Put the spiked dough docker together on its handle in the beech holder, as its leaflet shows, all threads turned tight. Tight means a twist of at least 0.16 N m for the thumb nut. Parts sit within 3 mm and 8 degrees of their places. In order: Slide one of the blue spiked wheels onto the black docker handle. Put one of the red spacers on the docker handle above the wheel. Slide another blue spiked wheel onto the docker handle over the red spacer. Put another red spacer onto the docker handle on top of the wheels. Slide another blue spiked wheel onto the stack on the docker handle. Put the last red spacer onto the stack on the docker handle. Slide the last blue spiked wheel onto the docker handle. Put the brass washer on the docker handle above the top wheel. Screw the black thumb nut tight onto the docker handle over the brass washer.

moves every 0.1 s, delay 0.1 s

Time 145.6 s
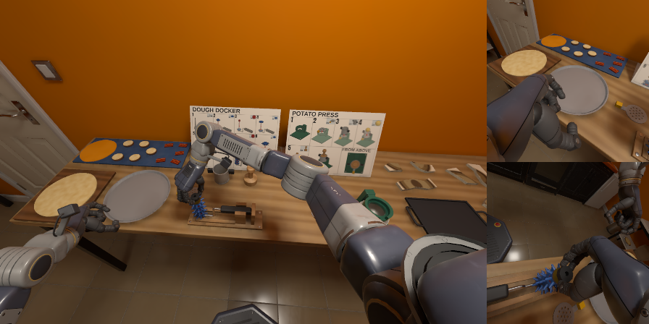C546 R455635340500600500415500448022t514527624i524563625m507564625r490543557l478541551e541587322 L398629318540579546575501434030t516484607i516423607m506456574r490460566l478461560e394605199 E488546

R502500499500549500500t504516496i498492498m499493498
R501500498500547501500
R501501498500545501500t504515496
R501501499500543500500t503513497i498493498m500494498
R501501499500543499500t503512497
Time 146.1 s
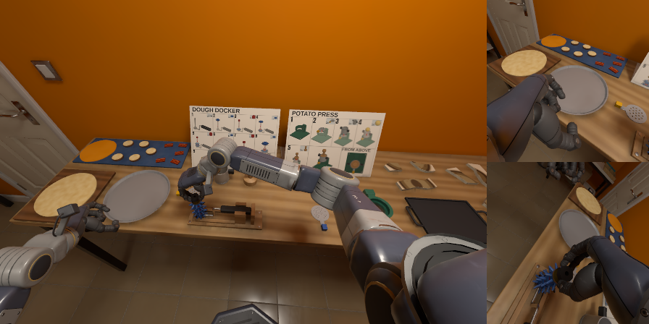C546 R455635340500600500403500524022t515527624i524564626m505564625r490543556l478542551e556594319 L398629318540579546575501434030t516484607i516423607m506456574r490460566l478461560e394605199 E488546

R501501499501544499500t503510497i499494498m501495498r500501499
R501501499501546500500t503510498m501496499
R501501499500549500500
R501500499500552499500t503515496i499493498m500494498e460505497
R501501499500553499500i498492498
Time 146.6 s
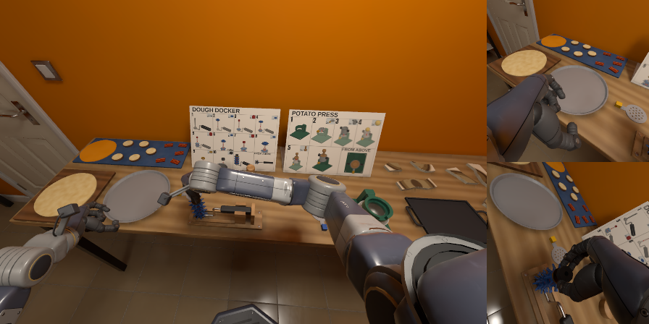C546 R455635340499600499458500591022t515527624i524564625m507564625r490544556l478542551e544599317 L398629318540579546575501434030t516484607i516423607m506456574r490460566l478461560e394605199 E488546

R501501499501553499500i498493498e449498494
R501500498500549499500t503513497
R501500498500542499500
R501500498500526499500
R501500498500510499500i499493498
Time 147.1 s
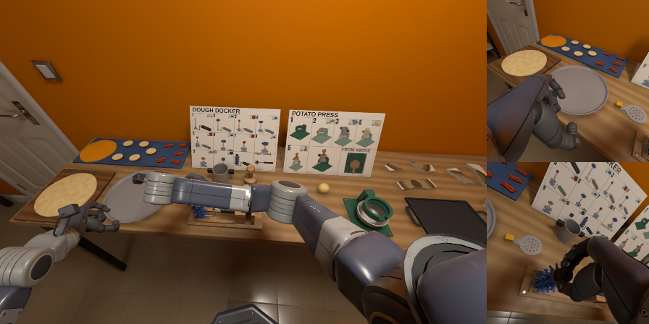C546 R455635340499600500536500593022t515527624i524564625m506564625r490544556l478542551e523598312 L398630318540579546575501434030t516484607i516423607m506456574r490460566l478461560e394605199 E488546

Rm500495498
Rt503512497
Rt502510498i499494499
Rt501504499i499498499m500498499
Rt500499500i500501500m500501500
R501500499500499500500t500498500i500502500m500502500
R501500500500498500500t500497500i500503500m500503500
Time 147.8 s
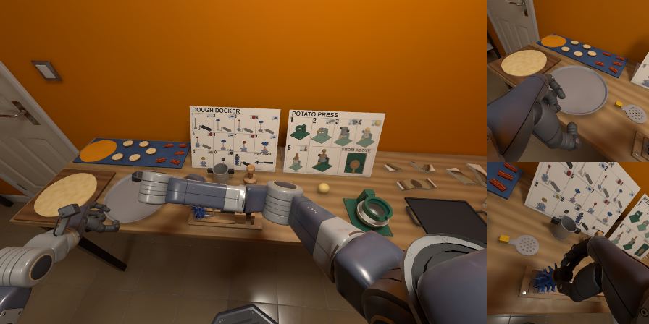C546 R455635340500600500538500593025t515526624i524565626m506565625r490544556l478542551e522598312 L398629318540579546575501434030t516484607i516423607m506456574r490460566l478461560e394605199 E488546

R501500500500489500500t500496500i500504500m500504500
R501500499500476500500i500506500m500506500r500498503l501498502e523501508
R502499499500463500500m500505500r500499503l500499503
R503499500500454500500i500502500m500503500r500498506l501498505e545502509
R502500499500450500500r500499504l500499503
